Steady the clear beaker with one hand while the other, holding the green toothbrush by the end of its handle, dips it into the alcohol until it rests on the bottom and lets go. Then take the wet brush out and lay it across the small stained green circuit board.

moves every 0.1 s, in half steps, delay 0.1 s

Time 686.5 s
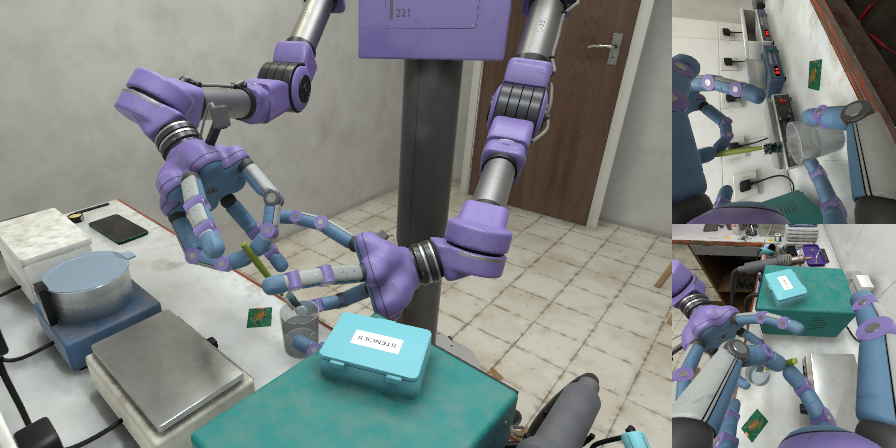C525 R473571374556563446418553478001t500490663i622500674m501511663r379500674 L484595384405531495518567572165t500548676i636500662m500364662r447499679

Ri499500500m498494496 Lt500493498r505503499
Lt500492498i502500499m500498499r504503500
Lt500492498i502500499m500498499r503503500
Lt500493498
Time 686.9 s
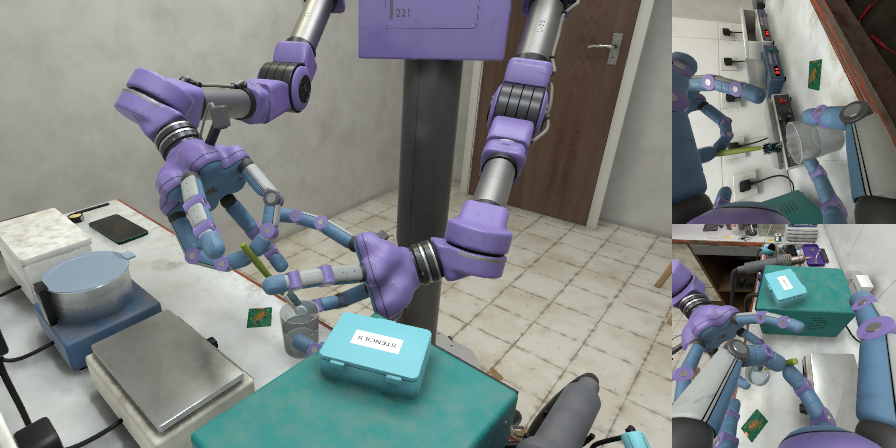C525 R473571374556563446418553478001t500490663i621500675m500510663r379500674 L484595384405531495518567572165t500545676i639500661m500361661r447499679

hold
Lr506504499
hold
hold
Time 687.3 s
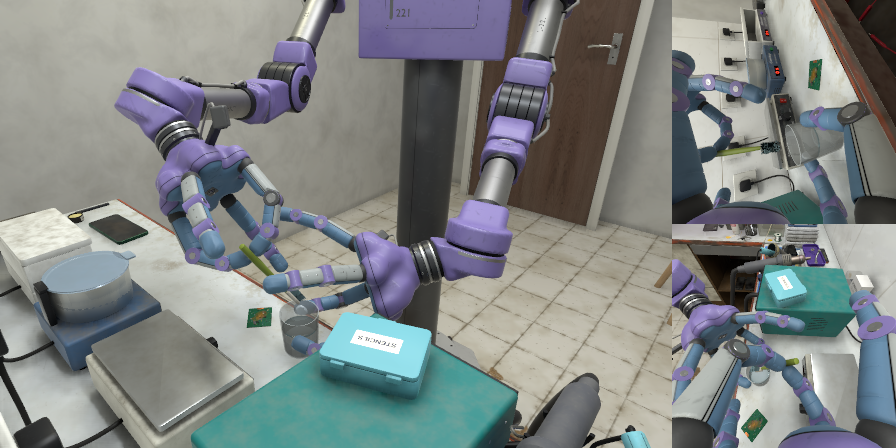C525 R473571374556563446418553478001t500490663i621500674m500510663r379500674 L484595384405531495518567572164t500543676i640500660m500360660r446499680

hold
hold
R501502502 L500502500
R504506503
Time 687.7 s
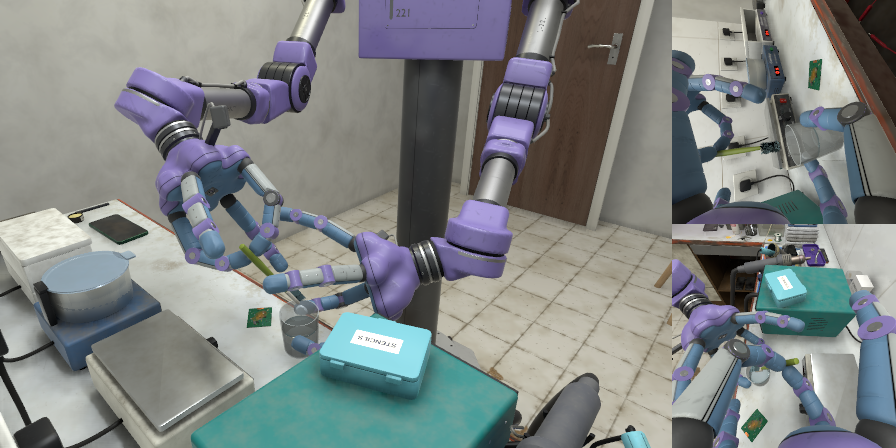C525 R473571374556563446418553478001t500490663i621500674m500510663r379500674 L484595384405531495518567572164t500543676i640500660m500360660r446499680

R507518508
R510532510
R510544510
R508550507
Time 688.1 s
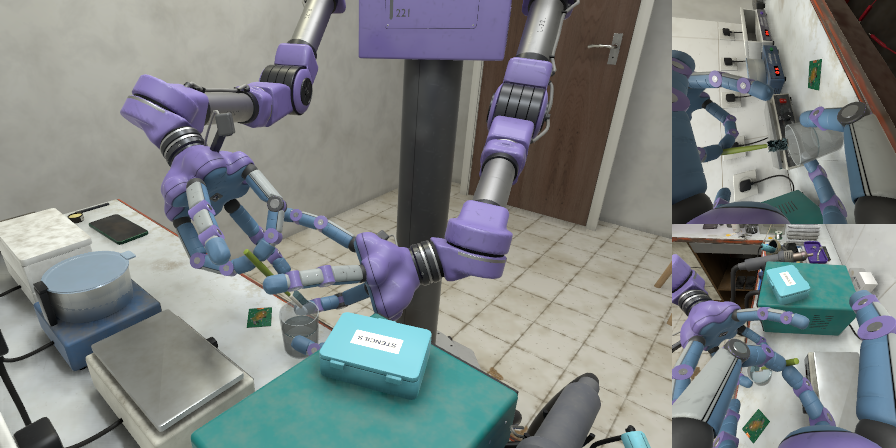C525 R474574376555563446418553478001t500490663i621500674m500510663r379500674 L484595384405531495518567572164t500543676i640500660m500360660r446499680

R507550505
R507546505
R507538505
R506532503
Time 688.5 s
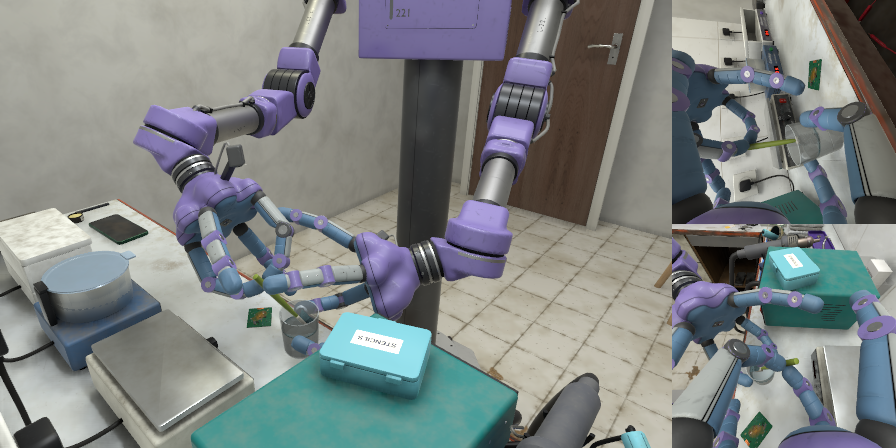C525 R476584377556563446418553478001t500490663i621500674m500510663r379500674 L484595384405531495518567572164t500543676i640500660m500360660r446499680

R504526503
R501518502
R500510500m500494496
R500506500
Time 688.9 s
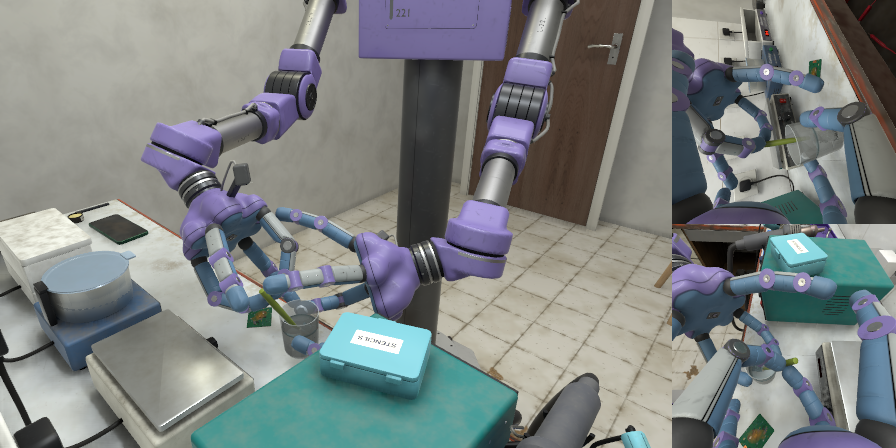C525 R476590377556563446418553478001t500490663i621500674m500510663r379500674 L484595384405531495518567572164t500543676i640500660m500360660r446499680

hold
hold
Rt500502498m500497498
Rt500500499m499500500
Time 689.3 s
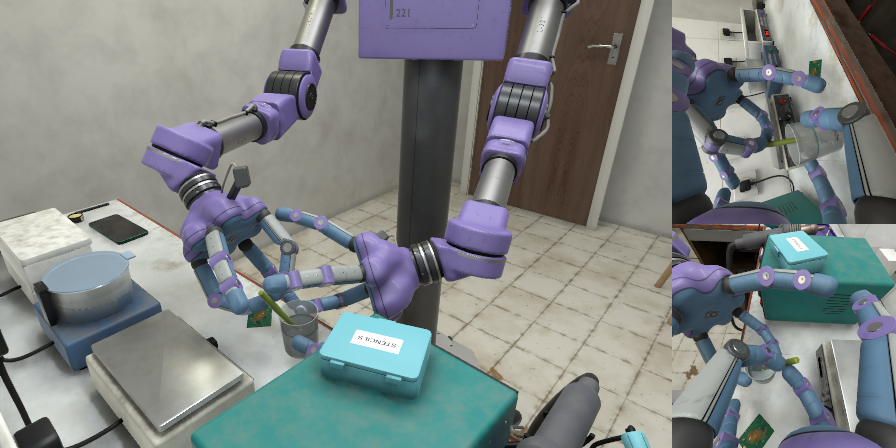C525 R476590377556563446418553478001t500490663i621500674m500510663r379500674 L484595384405531495518567572164t500543676i640500660m500360660r446498680

Rt500498500m500502500
Rt500496500m500505500
Rt500490500i507500496m500511500r493500496
Rt500486500i515500491m500514500r486500491
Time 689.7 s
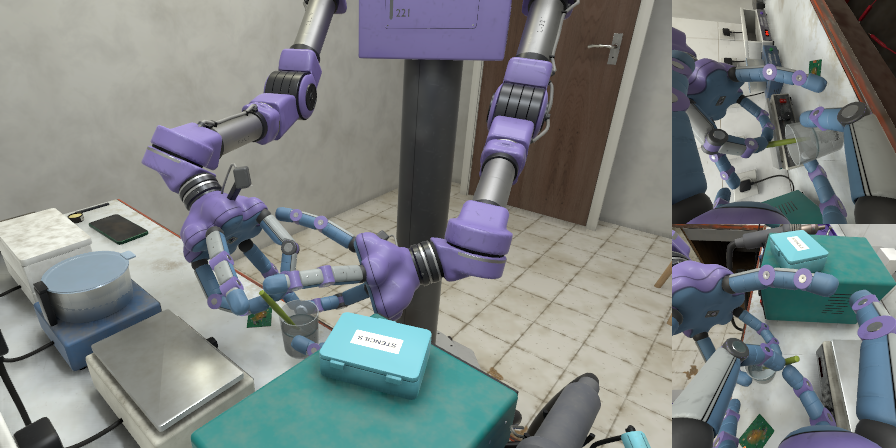C525 R476591377556563446418553478005t500488663i621500674m500512663r379500674 L484595384405531495518567572164t500543676i640500660m500360660r446499680

Ri519500488r484500490
Rt500495500i516500489r487500491
Ri510500492r490500493
Rr492500494
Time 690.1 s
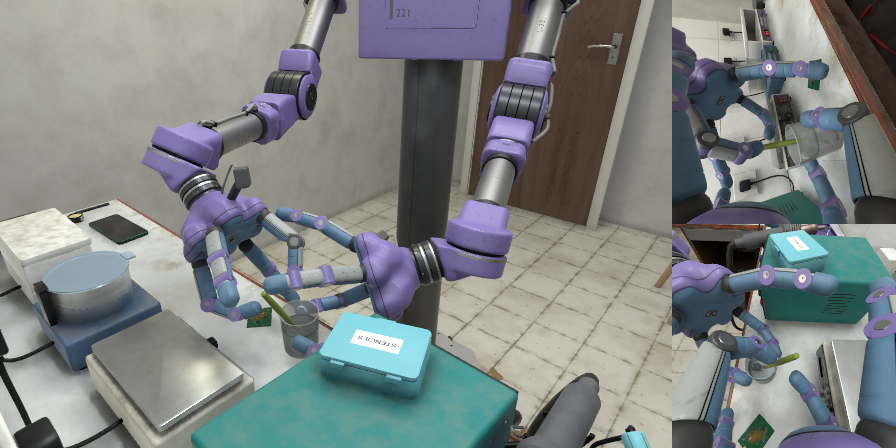C525 R476591377556563446418553478032t500474663i642500661m500525663r361500663 L484595384405531495518567572164t500543676i640500660m500360660r446499680

Ri502500498
Ri504500496r497500498
hold
hold
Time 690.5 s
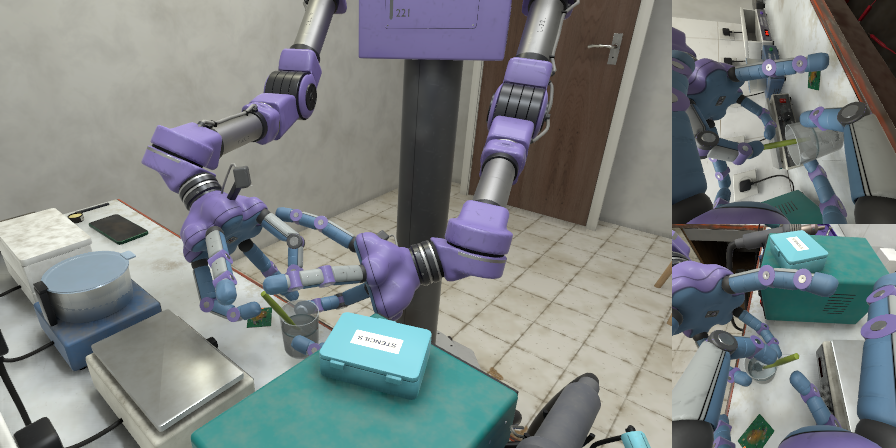C525 R476591377556563446418553478032t500474663i642500661m500526663r354500658 L484595384405531495518567572164t500543676i640500660m500360660r446498680

R499498498i503500497r499500499
R496492497
R492480493
R485464490i503500497
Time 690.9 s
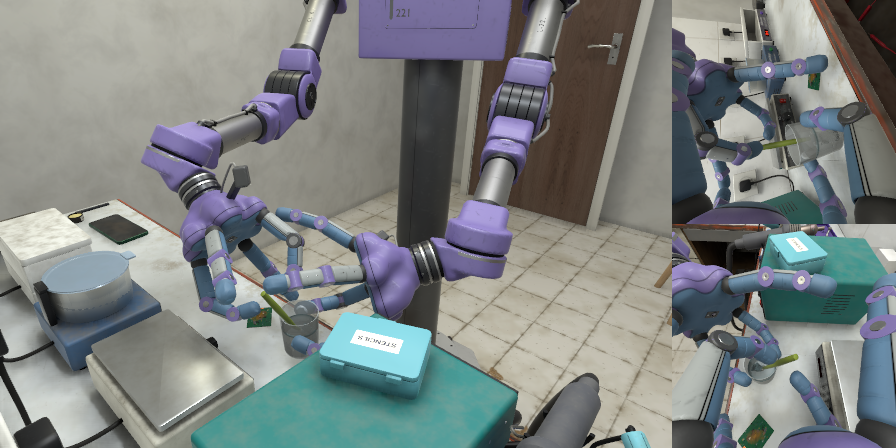C525 R476590377556563446418553478032t500474663i641500662m500526663r356500659 L484595384405531495518567572164t500543676i640500660m500360660r446498680

R484462488
R489472492i503500497
R494488497i503500497
Ri503500497
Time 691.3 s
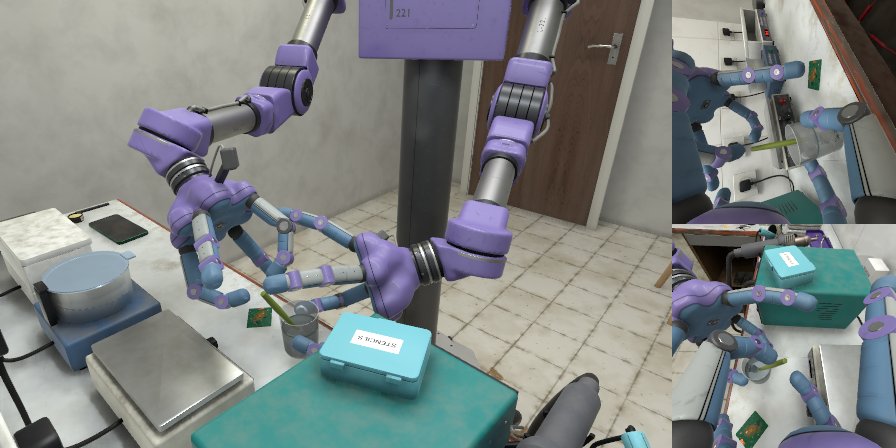C525 R473583375556563446418553478032t500474663i640500663m500526663r356500659 L484595384405531495518567572164t500543676i640500660m500360660r446498680

Ri503500497
hold
hold
R501500497500502504500
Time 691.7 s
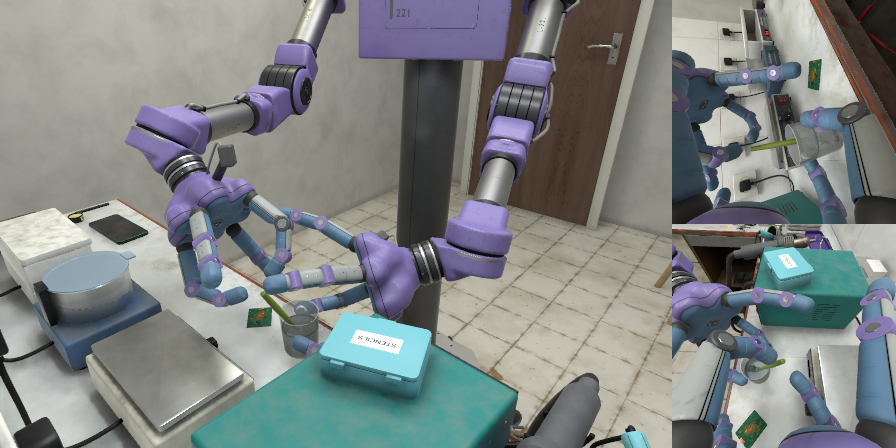C525 R473583375556563446418553478032t500474663i637500665m500526663r356500659 L484595384405531495518567572164t500543676i640500660m500360660r446498680

R504500495502504508500
R509506495503504514500
R512514496504504516500
R514526501504504512500
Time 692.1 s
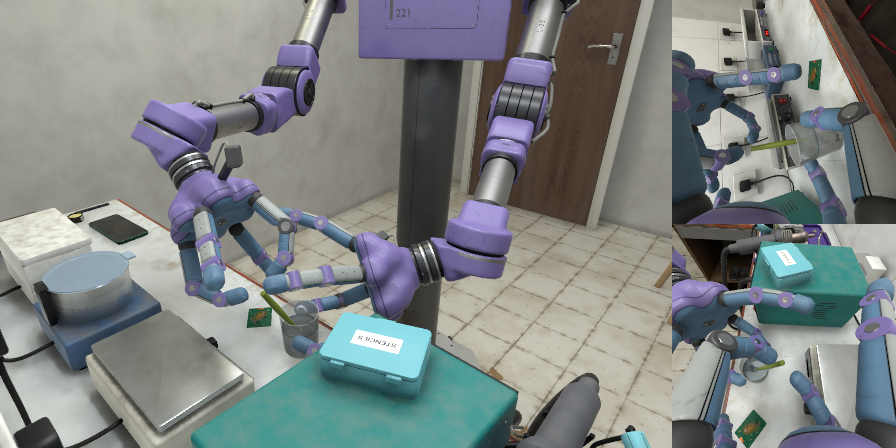C525 R474583374551567445415549480032t500474663i637500665m500526663r356500659 L484595384405531495518567572164t500543676i640500660m500360660r446498680

R515532508
R512526509
R505514504i506500495
R501506502
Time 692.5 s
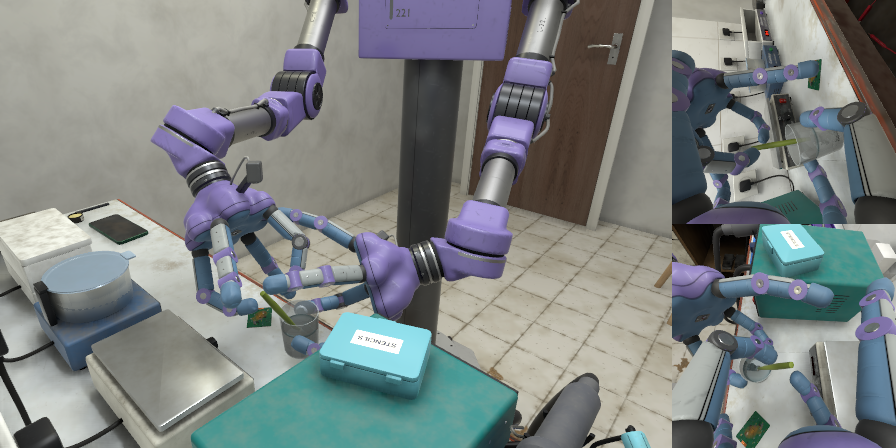C525 R476589375546570446412545482032t500474663i637500665m500526663r356500659 L484595384405531495518567572164t500543676i640500660m500360660r446498680

hold
Ri505500496
Ri505500496
Rt500505500i506500495m500495500
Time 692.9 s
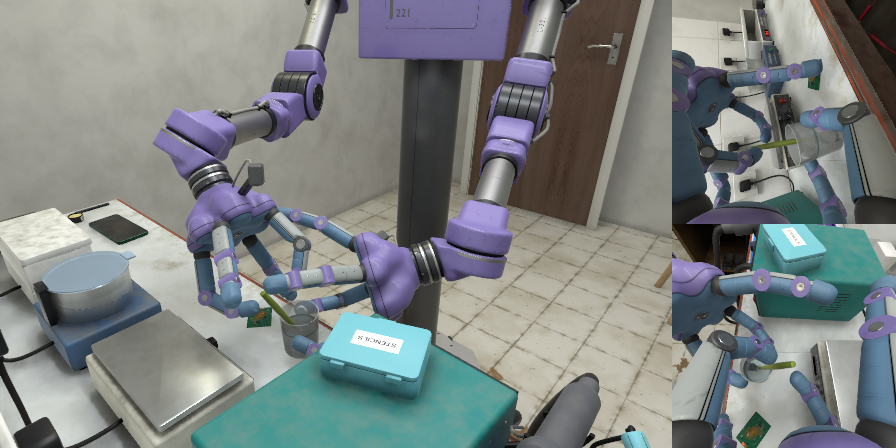C525 R477589376546570446412545482032t500474663i641500662m500526663r356500659 L484595384405531495518567572164t500543676i640500660m500360660r446498680

hold
Rt500505500m500495500
Rt500505500m500495500
Rt500505500m500495500
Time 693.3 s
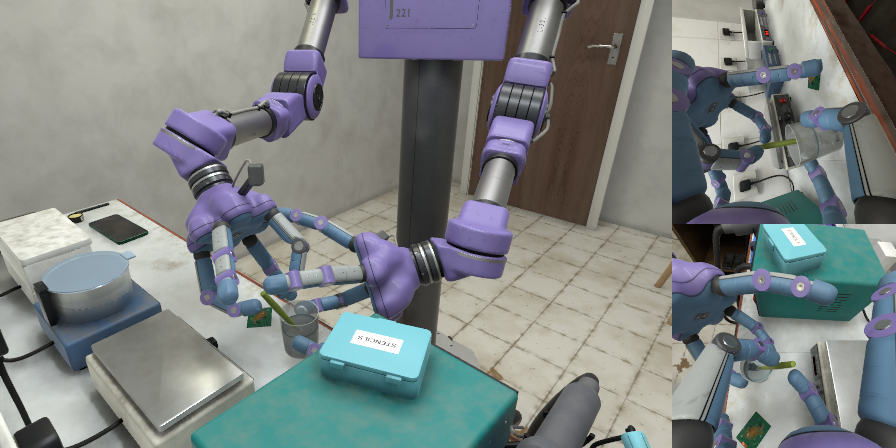C525 R477589376546570446412545482023t500479663i645500659m500521663r356500659 L484595384405531495518567572164t500543676i640500660m500360660r446498680

Rt500505500m500495500
Rt500505500m500495500
Rt500505500m500495500
Rt500505500m500495500
